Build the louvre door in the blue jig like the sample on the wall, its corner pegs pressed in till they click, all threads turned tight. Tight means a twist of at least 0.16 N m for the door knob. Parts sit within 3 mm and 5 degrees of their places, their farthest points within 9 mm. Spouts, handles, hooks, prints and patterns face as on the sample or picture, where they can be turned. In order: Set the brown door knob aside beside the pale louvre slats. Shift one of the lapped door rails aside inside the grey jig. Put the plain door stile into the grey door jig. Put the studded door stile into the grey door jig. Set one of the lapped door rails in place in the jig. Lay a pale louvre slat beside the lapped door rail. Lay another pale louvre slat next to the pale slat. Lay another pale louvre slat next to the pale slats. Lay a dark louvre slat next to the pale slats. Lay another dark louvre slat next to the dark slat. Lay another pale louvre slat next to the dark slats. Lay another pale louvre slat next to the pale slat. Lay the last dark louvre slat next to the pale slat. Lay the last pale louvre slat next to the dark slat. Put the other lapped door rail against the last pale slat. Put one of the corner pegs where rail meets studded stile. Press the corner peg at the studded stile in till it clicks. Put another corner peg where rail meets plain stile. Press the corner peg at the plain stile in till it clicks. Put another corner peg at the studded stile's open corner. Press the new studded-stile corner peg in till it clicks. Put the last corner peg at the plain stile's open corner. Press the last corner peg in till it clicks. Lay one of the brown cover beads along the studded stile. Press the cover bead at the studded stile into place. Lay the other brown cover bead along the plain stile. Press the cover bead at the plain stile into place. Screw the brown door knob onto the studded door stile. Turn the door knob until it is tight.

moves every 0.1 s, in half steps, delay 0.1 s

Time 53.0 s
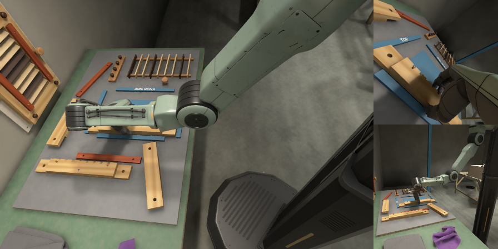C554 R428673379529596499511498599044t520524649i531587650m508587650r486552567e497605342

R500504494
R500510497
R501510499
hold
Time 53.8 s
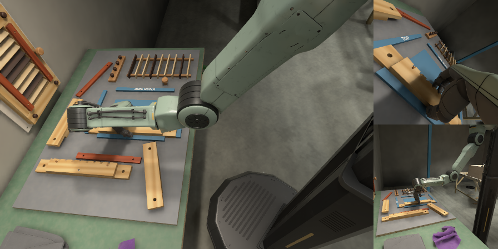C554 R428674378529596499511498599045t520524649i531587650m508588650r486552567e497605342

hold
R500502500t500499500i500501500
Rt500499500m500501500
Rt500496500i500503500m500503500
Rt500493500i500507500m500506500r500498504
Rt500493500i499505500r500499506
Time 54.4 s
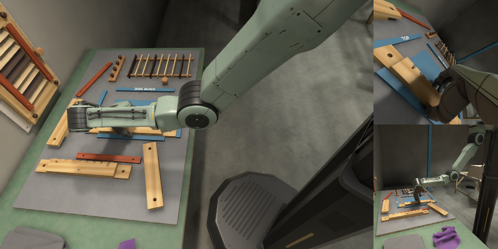C554 R428674378529596499511498599050t519521648i531591650m508591650r486552567e497605342

Rt501493500m500503500r500499506
R500496500t501498500r500499507
R500474500t500501500
R500454500t500503500r500498505
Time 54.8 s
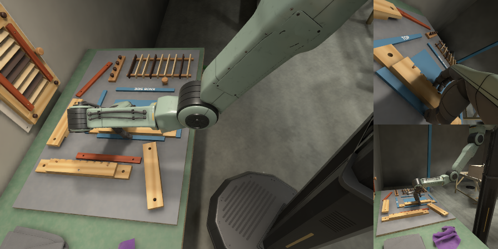C554 R428673378529596499511498599061t520515648i530595650m508595650r487550576e497605342

R500446500
R501454499r500499502
R500474500
hold
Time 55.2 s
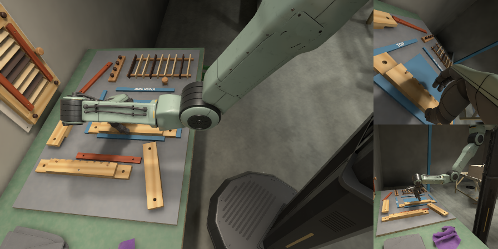C554 R428663378529596499511498599059t520517648i530595650m508595650r487548579e498606342

hold
hold
R497482494499488501500
R491464487499474501500
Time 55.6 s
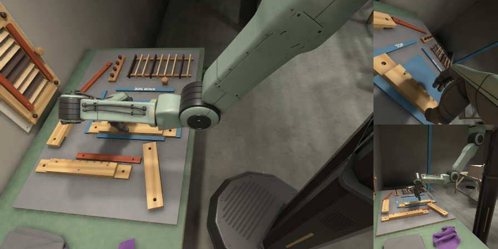C554 R428663378529596499510498599059t520517648i530595650m508595650r487548580e499606341

R484460479498460504500
R479464473497448505500
R477466472496444504500
R476468470496442504500
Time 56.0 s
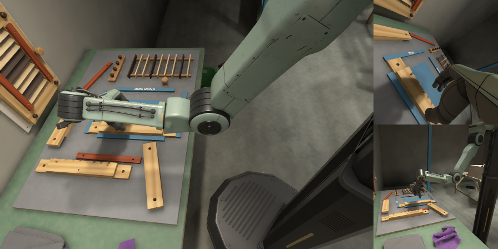C554 R424654373525597506477500597059t520517648i530595650m508595650r487548580e506611339

R477470472497442505500
R477468472497442505500
R477468472496440504500
R477470472494440505500
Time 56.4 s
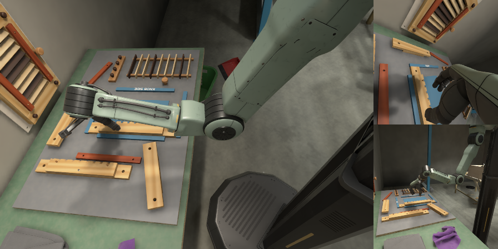C554 R418647367518597514437501577059t520517648i530595650m508595650r487548580e514614338

R476470473494442505500
R477470475496442504500
R477470475496442504500
R477472475493442504500
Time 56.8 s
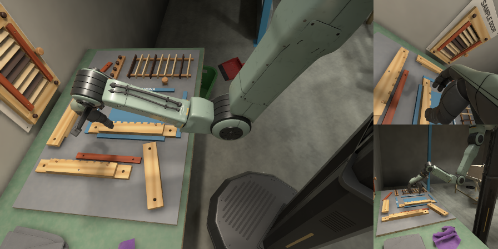C554 R413640361508598516409500541059t520517648i530595650m508595650r487548580e517616340

R476472473494442503500
R476474473493442501500
R474474475492442500500
R474476477493440498500
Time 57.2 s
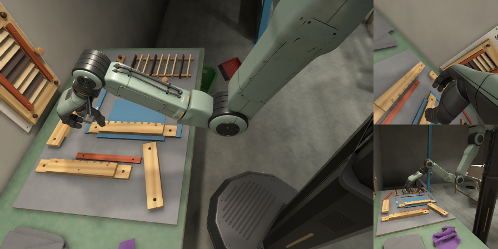C554 R407634355500599514400500498059t520517648i530595650m508595650r487548580e513614343

R476478476495440497500
R474478475493442495500
R474478475493442495500
R474478475493440495500
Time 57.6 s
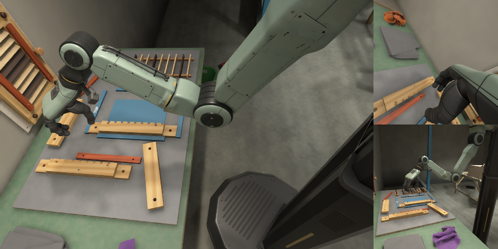C554 R401629349496599510411501454059t520517648i530595650m508595650r487548580e502608348

R474478475493442495500
R474478477493442495500
R474478477493442495500
R474478475495442494500
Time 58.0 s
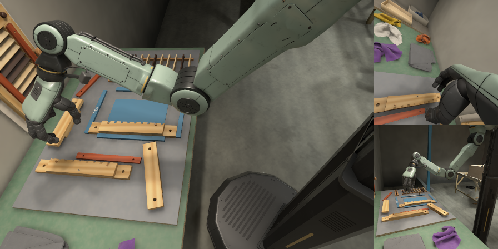C554 R396624343496600504440501420059t520517648i530595650m508595650r487548580e488597352

R474478475495444494500
R477480478495448497500
R481484482496458498500
R487486485497468497500
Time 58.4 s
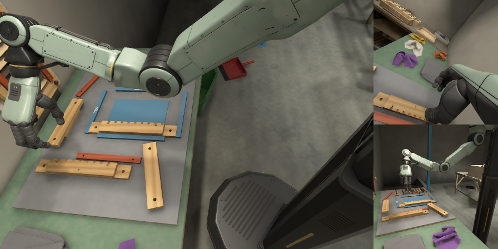C554 R390620338499600499478499403059t520517648i530595650m508595650r487548580e474581353

R493490493499482499500
hold
hold
R500500500
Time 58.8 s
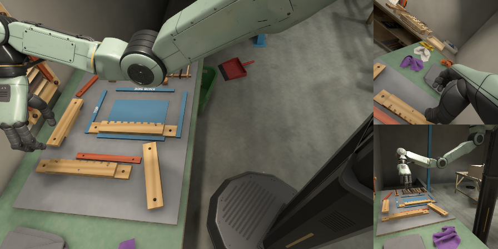C554 R389618336500600498489498401059t520517648i530595650m508595650r487548580e471577353

R500506500
R500516500e500514500
R500528500e500528500
R500538500e500538500
